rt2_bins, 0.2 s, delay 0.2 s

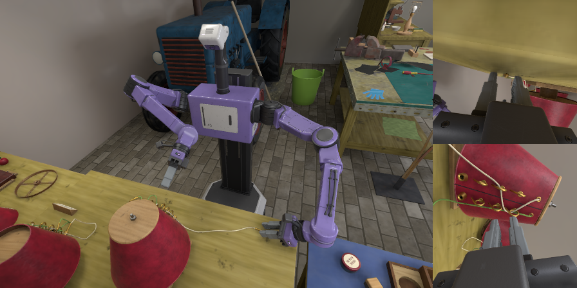R 586 -29 213, 90 -4 -44, 41 44 80, 17. L 529 331 19, -5 -86 -51, 100 -5 -1, 26. Base. Camera 990 383 787, -72 -34 -61, -37 92 -8

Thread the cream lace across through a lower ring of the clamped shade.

0 129 122 125 154 143 97 209 127 119 127 180 125 126 185 128 128 128
